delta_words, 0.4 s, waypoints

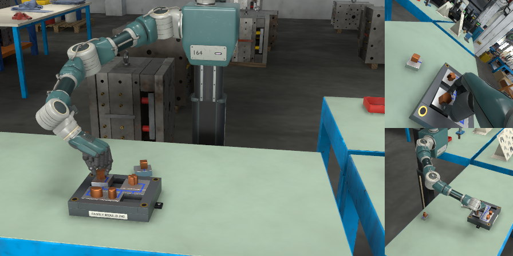R -272 619 1189, 8 100 2, 99 -8 -13, 9, tips 15 31 124, 15 64 125, 7 45 63, -10 43 56, -22 42 51. Base. Camera 698, 0 37 93, 100 -1 0

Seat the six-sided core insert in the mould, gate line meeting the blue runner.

R left 3 down 9 near 1 tipaway 1 tipleft 3 close 9t505537482i508460478m500500500r500500500l500500500 B499500500
